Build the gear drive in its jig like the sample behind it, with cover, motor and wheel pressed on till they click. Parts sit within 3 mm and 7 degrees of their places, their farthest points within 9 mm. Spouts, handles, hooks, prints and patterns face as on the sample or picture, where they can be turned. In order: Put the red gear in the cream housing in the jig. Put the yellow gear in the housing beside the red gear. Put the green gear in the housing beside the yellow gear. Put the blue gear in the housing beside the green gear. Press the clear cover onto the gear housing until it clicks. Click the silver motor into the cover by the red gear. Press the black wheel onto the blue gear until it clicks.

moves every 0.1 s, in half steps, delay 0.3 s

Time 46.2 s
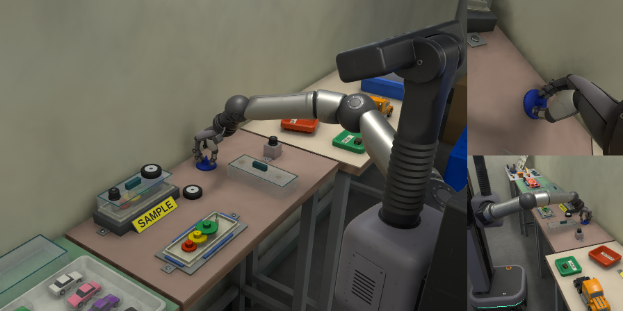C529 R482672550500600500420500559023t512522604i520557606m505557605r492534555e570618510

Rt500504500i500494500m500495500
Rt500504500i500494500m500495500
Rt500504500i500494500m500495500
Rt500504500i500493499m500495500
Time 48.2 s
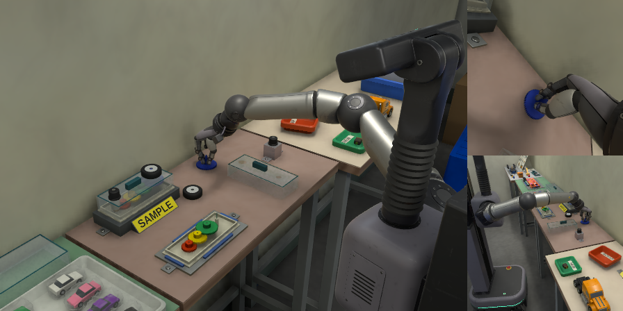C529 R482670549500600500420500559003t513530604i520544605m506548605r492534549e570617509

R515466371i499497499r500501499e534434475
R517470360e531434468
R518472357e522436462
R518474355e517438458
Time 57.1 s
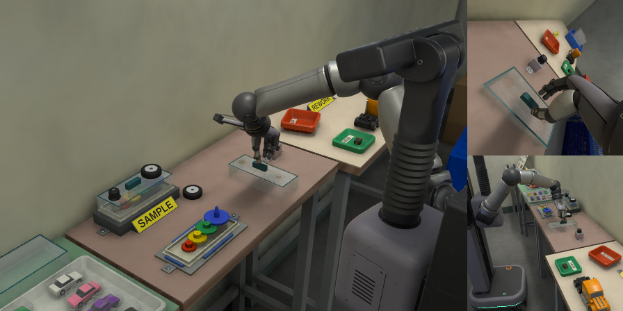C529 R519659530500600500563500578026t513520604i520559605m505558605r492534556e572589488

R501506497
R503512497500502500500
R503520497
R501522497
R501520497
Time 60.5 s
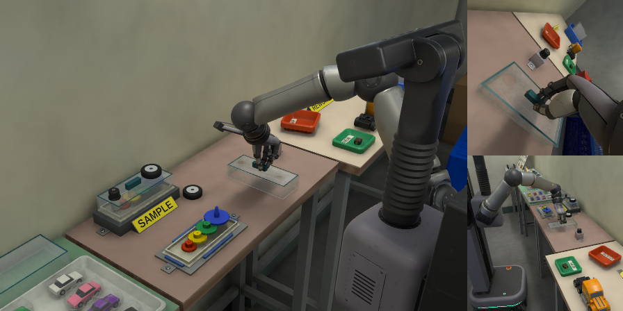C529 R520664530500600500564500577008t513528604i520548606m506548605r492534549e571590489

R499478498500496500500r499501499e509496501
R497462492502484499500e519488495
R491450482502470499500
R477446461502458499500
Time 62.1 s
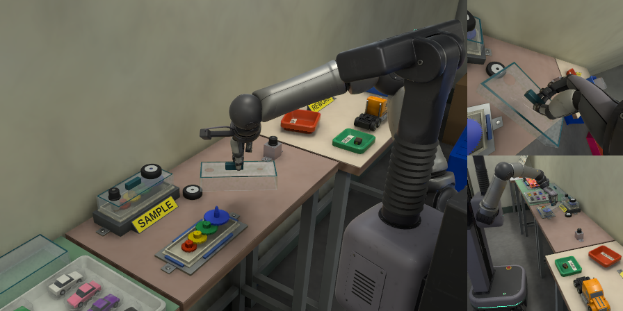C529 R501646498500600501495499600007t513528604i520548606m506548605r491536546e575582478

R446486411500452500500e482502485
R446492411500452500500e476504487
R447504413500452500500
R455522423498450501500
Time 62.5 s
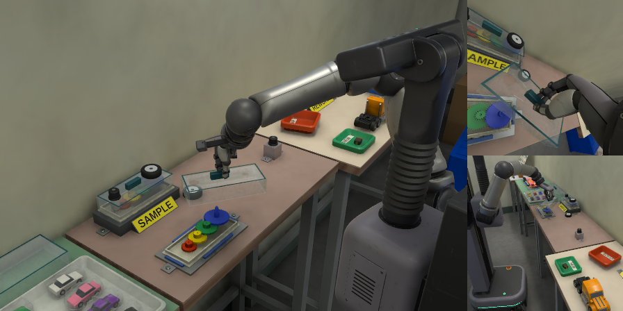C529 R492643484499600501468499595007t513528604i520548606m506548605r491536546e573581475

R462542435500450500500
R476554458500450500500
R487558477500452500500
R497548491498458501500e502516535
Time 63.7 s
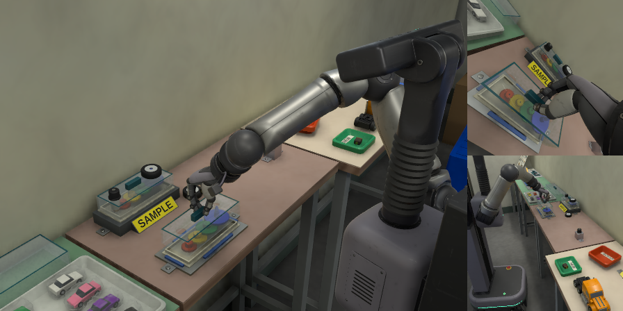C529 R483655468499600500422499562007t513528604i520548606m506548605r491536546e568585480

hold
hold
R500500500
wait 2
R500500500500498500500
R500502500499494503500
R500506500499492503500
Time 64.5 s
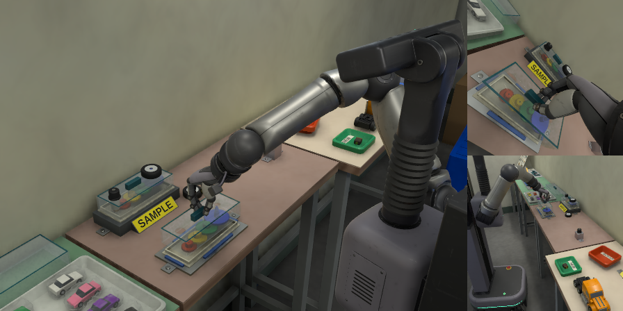C529 R483655468499600500422499562007t514528604i520548606m506548605r491536546e568585480

R500510500
R500512500
R501512497
R501512497
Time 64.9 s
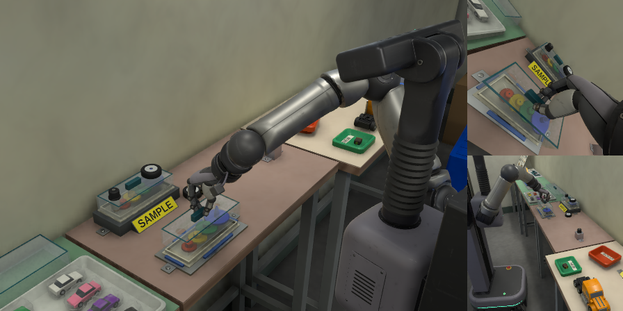C529 R483656469497600500420498560007t514528604i520548606m506548605r491536546e569586481

R501512497
R500510500
R500510500t501513496i499493498m499494498
R500510500
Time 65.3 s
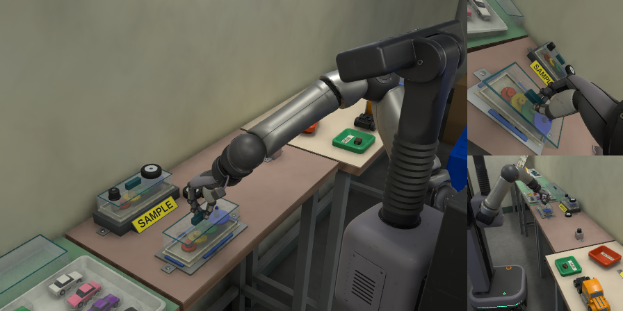C529 R483659468497600500420498560007t514528604i520548606m506548605r491536546e568586481

R499510498
R499508498
R499508498
R500506500
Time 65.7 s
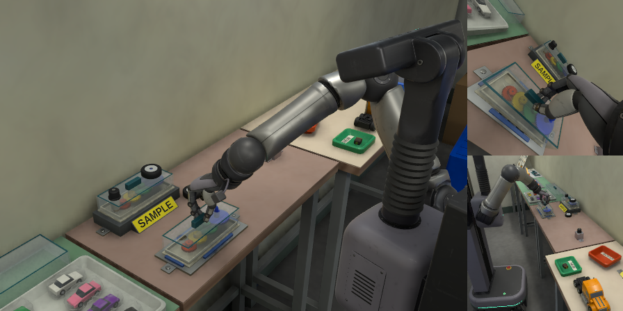C529 R483660468497600500420498560007t513528604i521548606m506548606r491536546e567586481

hold
hold
R500506500t501515495i498492497m499494497
R500510500t502518493i498491496m499492496
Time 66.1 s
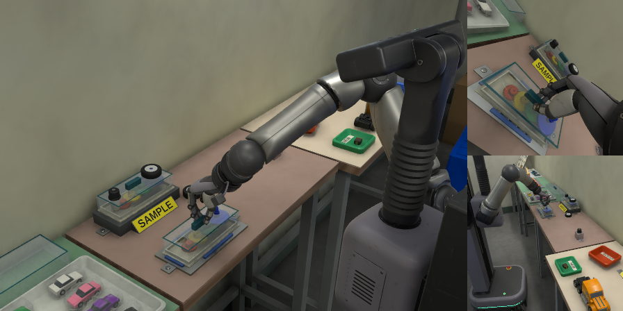C529 R483661469497600500420498560007t513528605i521548606m506548606r491536546e567586481

R500516500
R500520500
R500522500
R500526500
R500526500
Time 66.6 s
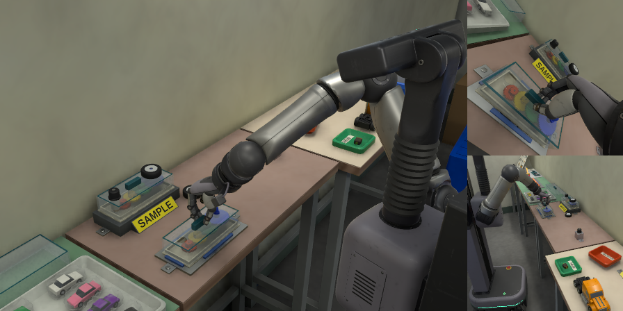C529 R483662468497600500420497560007t513528604i520547605m505547605r491536546e567586480

R500528500
R500528500
hold
hold
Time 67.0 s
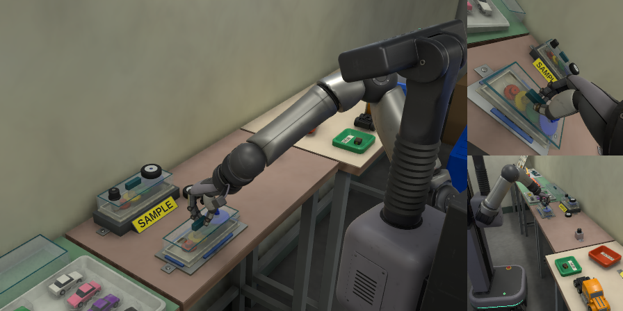C529 R483662468496600500420497560006t513528604i521547605m505547605r491536546e566586480

R498520501
R498512501t501513496i498493498m500494498e496506508
R498504501t500504499i499497499m500498499e500504506
R500498500t500499500i500501500m500501500
R500496500t500498500i500502500m500502500
Rt500497500i500504500m500504500
Rt500497500i500504500m500504500
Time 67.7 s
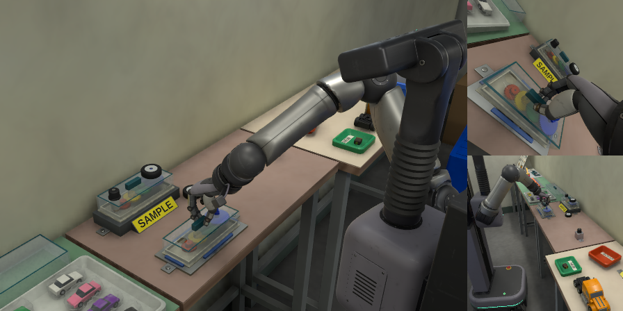C529 R483662468497600499420498560008t513527604i520548606m505548605r491536546e566587481

Rt500495500i500508500m500507500r500499504
Rt500497500i500506500r500499505
Rr500500506
Rr501499505
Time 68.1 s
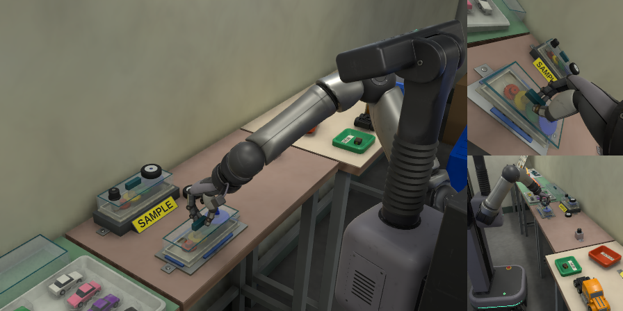C529 R483662469498600500420498560015t513524604i520552605m505552605r491536546e567587481

Rr501499504
R499492498t500493501i500507500m500508501
R499480498
R505466509t500494500m500506500
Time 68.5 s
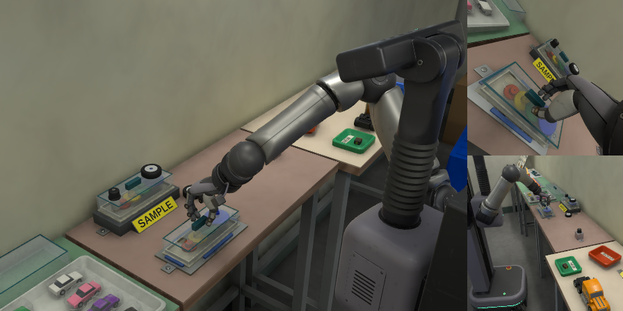C529 R483662469497600500420498560023t513522604i520557605m505557605r491534553e567587481

R514458527
R527460556
R543468589e568508554
R554480613499500498500
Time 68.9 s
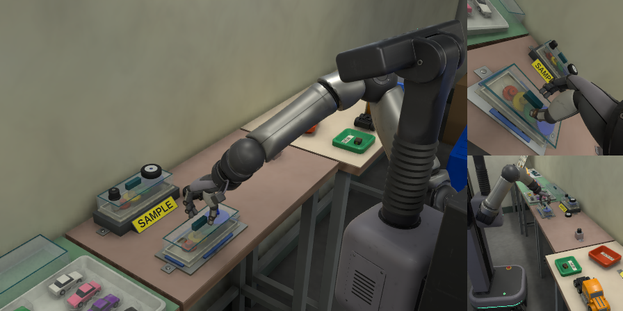C529 R483658470497600500420498560036t513515605i520564606m505564605r492534555e569586482

R561490627
R564496630
R564498630e584534557
R563498628e583540553
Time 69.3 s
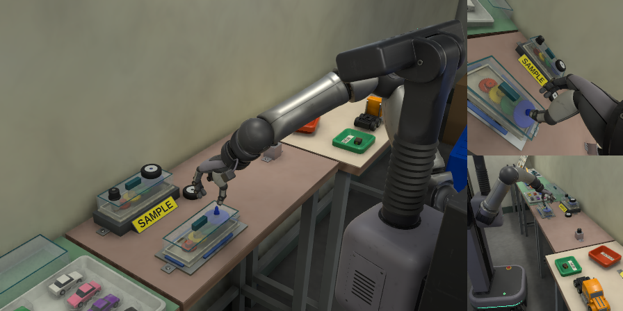C529 R491653486498600499420499560037t513515604i520564606m505564605r492534555e581588491

R564500630501500497500e577546549
R564500630e573546542
R564500630e566548536
R562500631e560548531
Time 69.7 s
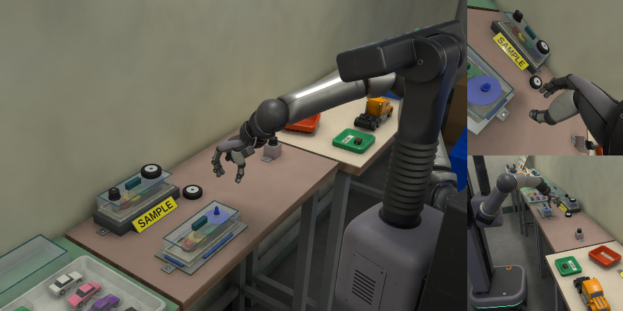C529 R500653505498600499420499559037t513515604i520564606m505564605r492534555e595594500

R562500629e553548528
R562500629e545546524
R563498628e538544522
R563500628e528542520
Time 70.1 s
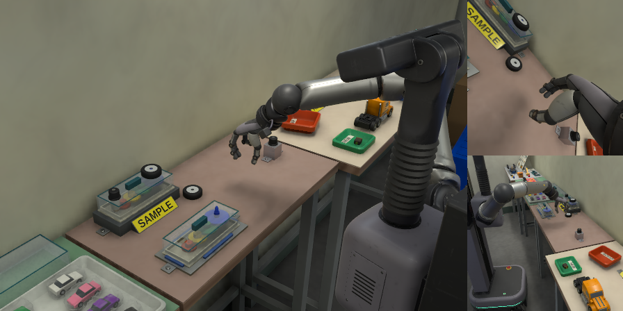C529 R511653529499600499420499559037t513515604i520564606m505564605r492534555e605601505

R563502626501500497500e518540519
R557506616
R549508599
R535512574
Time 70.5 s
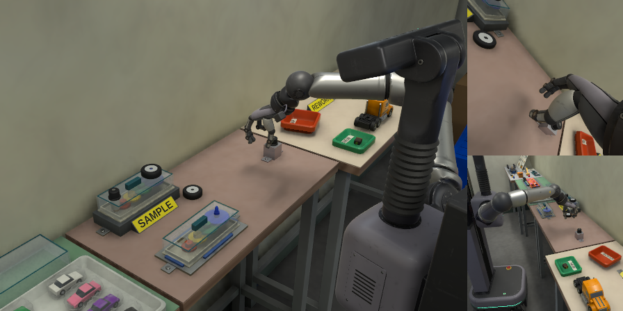C529 R521653550499600499420500559037t513515604i520564606m505564605r492534555e610609509

R523518545
R510518522
hold
R501504502
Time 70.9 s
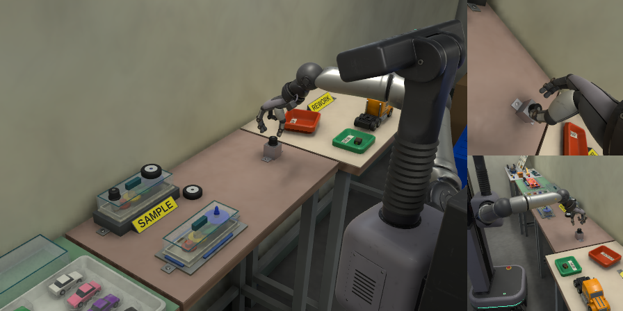C529 R528656564500600499419500559037t513515604i520564606m505564605r492534555e610613511

hold
hold
hold
hold
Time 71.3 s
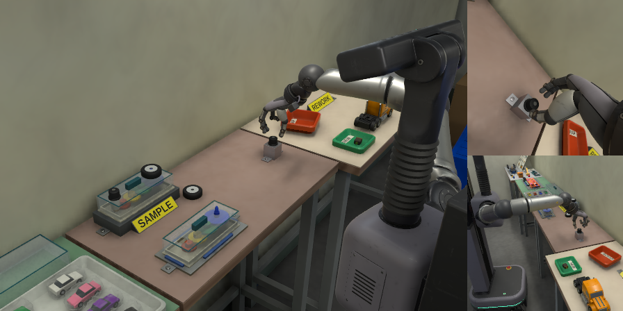C529 R528657565500600500420500559037t513515604i520564606m505564605r492534555e610613511

hold
R499498496
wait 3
R499504496
R499512496
R499520498
R499526498
R499524498
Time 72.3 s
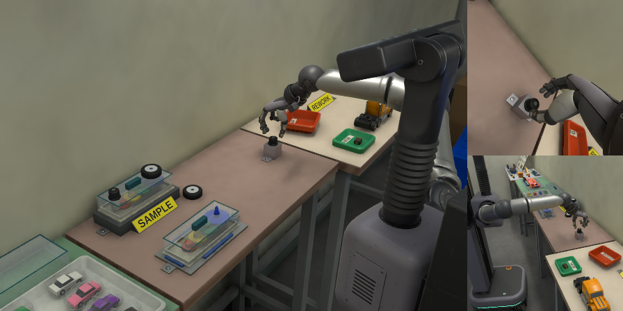C529 R528658565500600500420500559037t513515604i520564606m505564605r492534555e610613511

R501518497
hold
hold
R499500498
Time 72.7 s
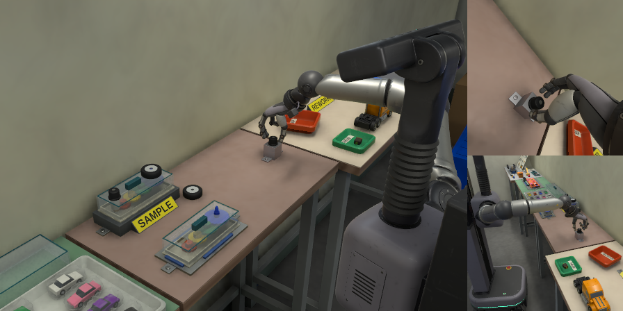C529 R528662565500600500420500559037t513515604i520564606m505564605r492534555e610614512

Rt500505500i500495500m500496500
Ri500494500m500495500
Rt500505500
Rt500504500i500494500m500495500
Rt500504500i500494500m500495500
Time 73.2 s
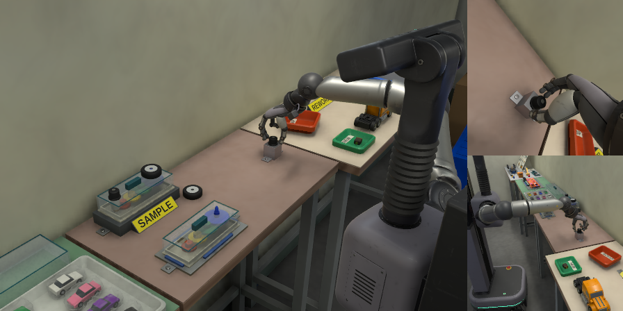C529 R529663565500600500420500559030t513518604i520560606m505561605r492534555e611615512

Rt500504500i500494500m500495500
Rt500504500i500494500m500495500
Rt500499500i499499500m500495500
Rt500503499i499497499m500499499
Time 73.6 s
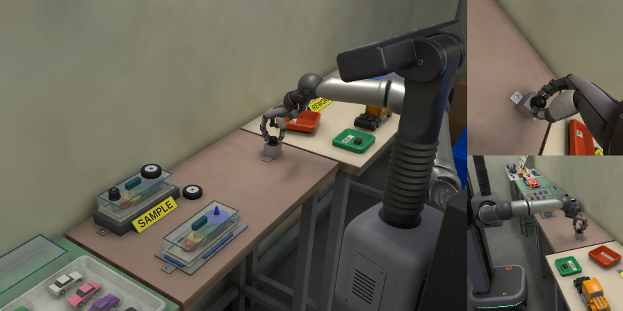C529 R529663565500600500420500559021t513522604i520554606m505556605r492534555e611615512

Rt501511497i499494498m500497498r500500499
Rt502519495i499491497m500494497r500500497
Rt501515496i499493498m500495498
Rt501514496i498492497m500494498
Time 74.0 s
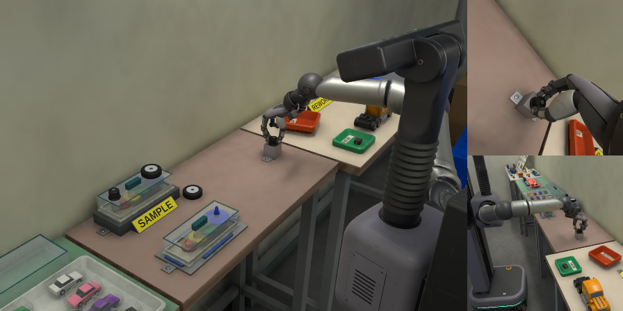C529 R528663565500600500420500559018t513522604i520552606m505554605r492534555e610615512

Rt501514496i498491497m499493498r500500498
Rr500500498
Rt502515495r500500498
Rm500493497r500500498
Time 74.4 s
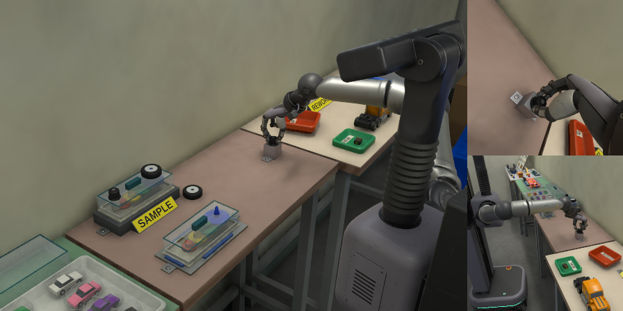C529 R528663565500600500420500559017t512524604i520552605m505554605r492534552e611615512

Rt502516495r500500498
Rr500501498
R499490498t502517495i498490497
R499478498m500492497
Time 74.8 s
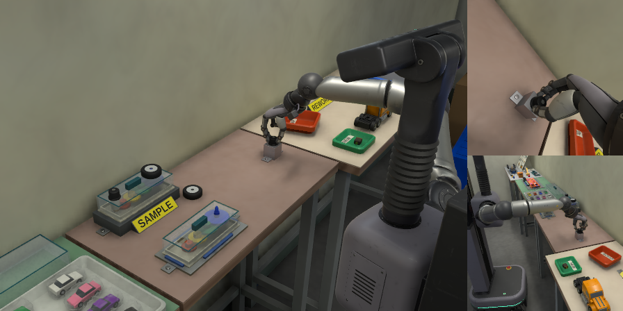C529 R529663565500600500420500559016t513524604i520552605m505553605r492534549e611615512

R499458498r499501499
R499438496t502518494
R491426480e497480491
R476428451t502519494m500492496r500501499e497472486
R461440421i499489496m500491496e496466484
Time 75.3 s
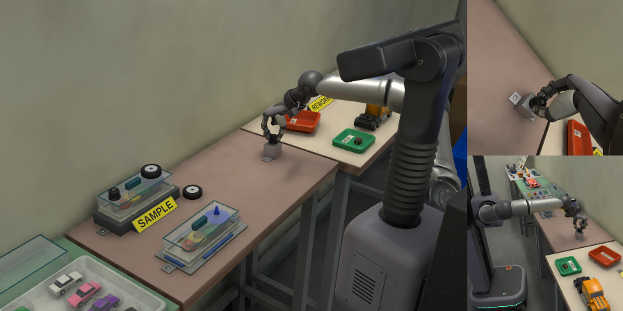C529 R528658565500600500420500559016t513524604i520552606m505553605r491536547e610613511

R447458396e493462481
R441474383e488460479
R439486378e482460479
R438490376e475458477
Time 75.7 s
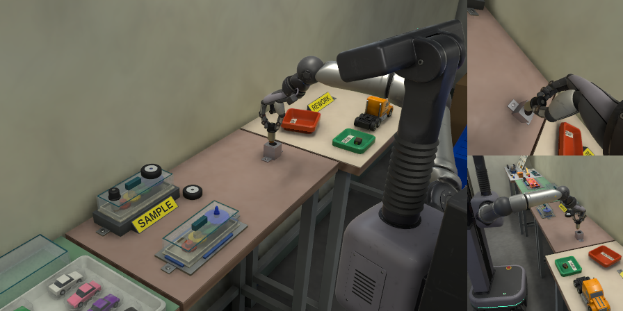C529 R523648555500600500420500559016t513524604i521551605m506553605r491536547e609608509

R438492376e466458476
R437492374500500500500e459456474
R435492374e453456470
R435494374e446456468
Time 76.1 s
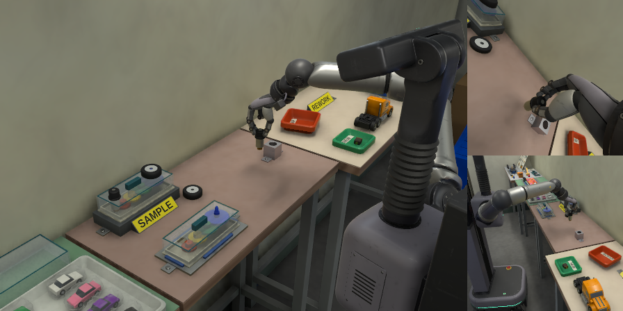C529 R515646538500600500420500559016t513524604i521551605m506553605r491537547e606601505

R436494376e440456464
R438494376e436458459
R438494376e433460456
R438494376e429464451
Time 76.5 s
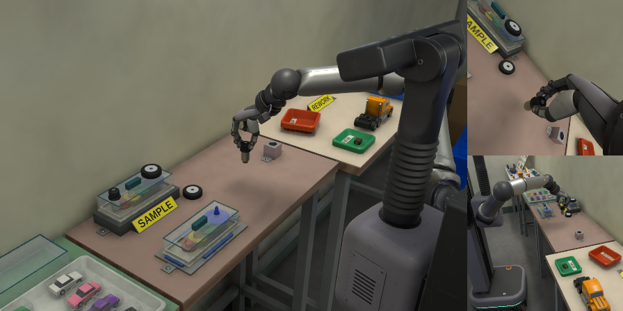C529 R503645515500600500420500560016t513524604i521551605m506553605r491537546e597594500

R437494374e426468448
R437494374e424472442
R435494374e423476439
R436494376t503520493e421482435
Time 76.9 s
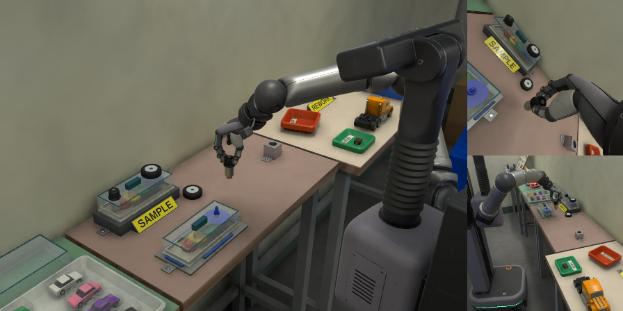C529 R493644495500600500420500560016t513524604i521551605m506553605r491537546e586588492

R438496376e422488432
R439500378e424494430
R439506379e424500430
R447518394e430504436
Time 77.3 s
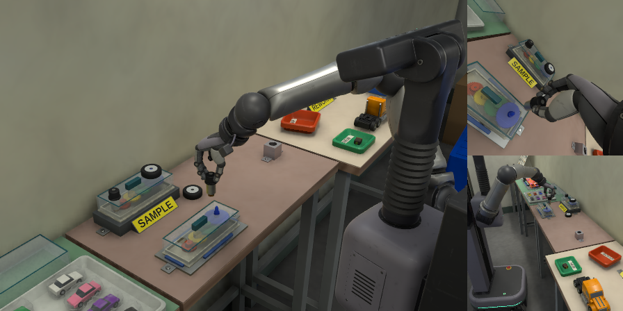C529 R484643478500600500420500560016t513524604i521551605m506553605r491537546e574584482

R459530415e440508447
R473538442e457510464
R487538469
R493530488
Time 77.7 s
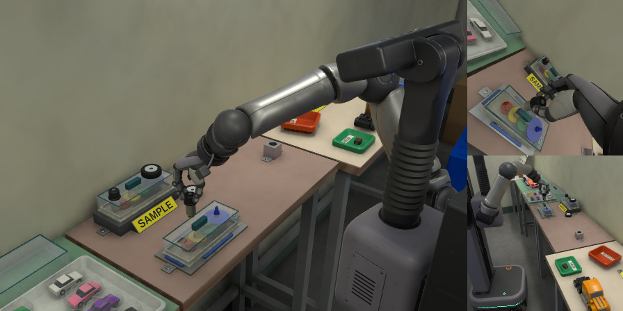C529 R475645459500600500420500560016t513524604i521551605m506553605r491537546e562584471

hold
hold
hold
R502500499
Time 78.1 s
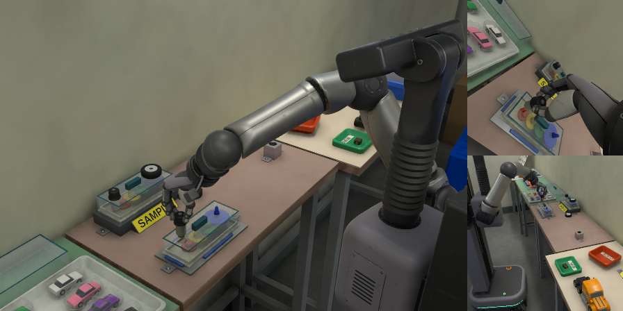C529 R472650454500600500420500560016t513524604i521551605m506553605r491537546e559586469

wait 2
R502502499
R502506499
R502508499
R500510500
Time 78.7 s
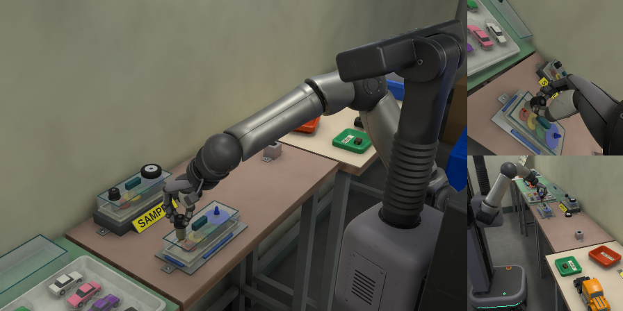C529 R472651454500600500420500559016t513524604i521551605m506553605r491537546e559586469

R500510500
R500512500
R500512500
R500512500t504519493i497490496
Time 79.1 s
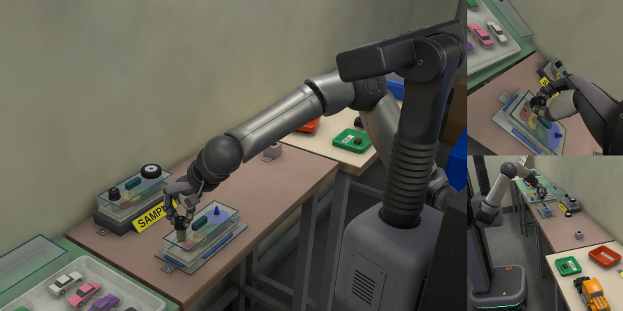C529 R472653454500600500420500559016t513524604i521551605m506553605r491537546e558586469

R500512500
R500514500
R500514500
R500514500
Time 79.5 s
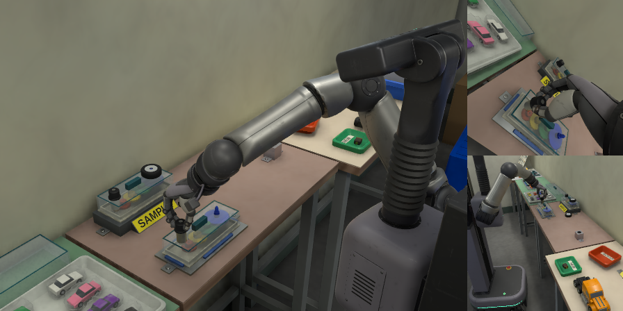C529 R472655454500600500420500559016t514524604i521552605m506553605r491537546e558586468

R499514498
R499514498t501519494i498488496
R499514498
R500514500
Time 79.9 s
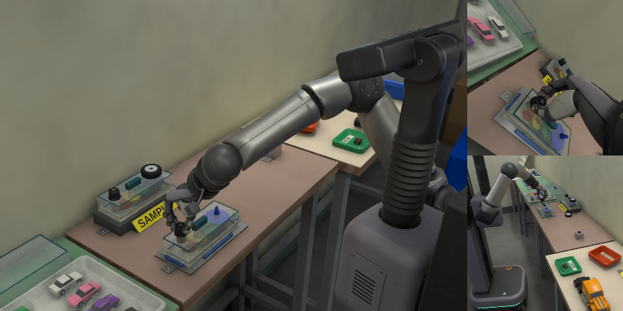C529 R472657454500600500420500559016t515524604i520552605m506553605r491537546e557586468

R502514499
R502512499
hold
R499504498
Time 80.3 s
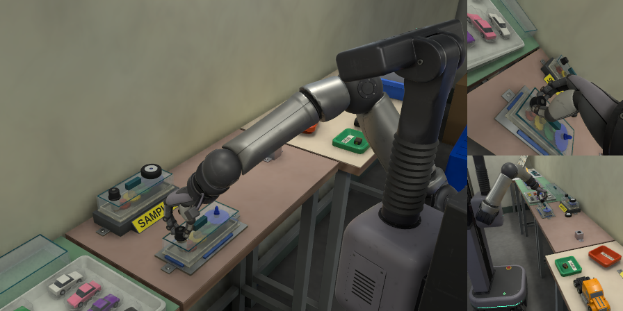C529 R472659454500600500420500559016t514524604i521551605m506553605r491537546e556587467

hold
hold
R499506498t502522492m499490496
R499510498t503524491i497488495
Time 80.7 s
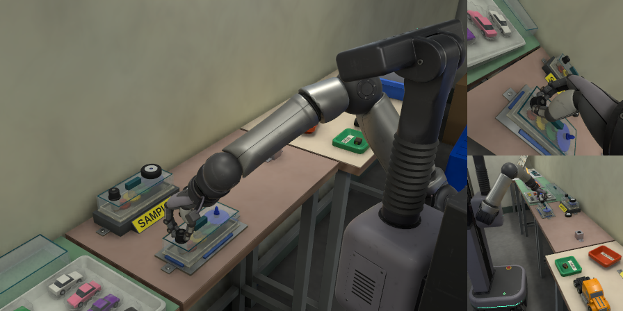C529 R472661454500600500420500560016t513524604i521551605m506553605r491537546e556587467

R500514500i497487495m499489495
R500518500t503524491
R500524500e492508503
R500526500
R500530500
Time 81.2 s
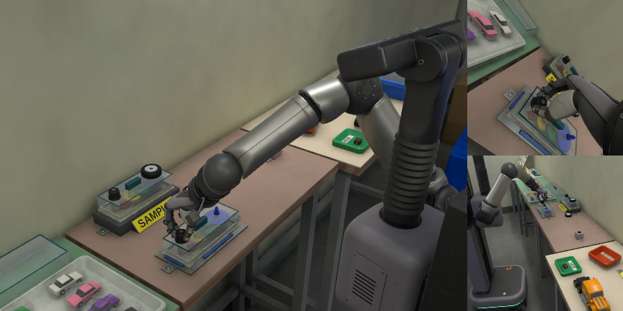C529 R472661454499600500420499559015t513524604i520551605m504553604r491537546e556587467

R500530500
hold
hold
hold
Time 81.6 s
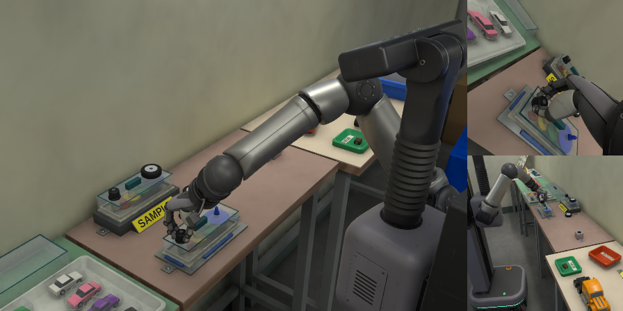C529 R472662454499600500420499559015t513524604i520550605m504553604r491537546e555587467

R500530500
R500534500
R500538500
R502540499
